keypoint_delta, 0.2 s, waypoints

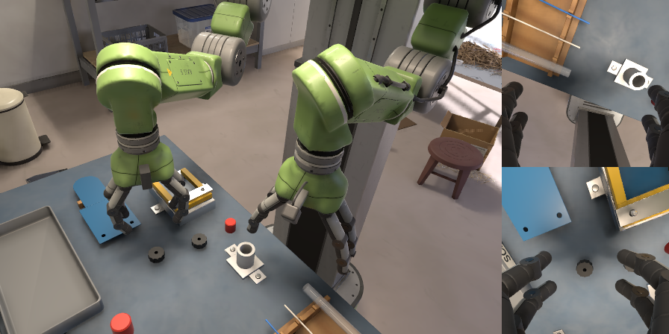R -149 472 448, 0 100 -1, 94 0 33, 68, tips 19 -43 147, 18 42 147, -18 42 147, -18 -42 147. L 100 434 375, 0 100 0, -88 0 48, 126, tips 18 74 147, 18 -74 147, -18 -74 147, -18 74 147. Base. Camera 1377, 3 62 78, 100 -5 0

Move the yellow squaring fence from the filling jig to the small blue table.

R505498521470500550532498454t500486500i500515500m500515500r500485500 L500500500499500500499500500 B500500500
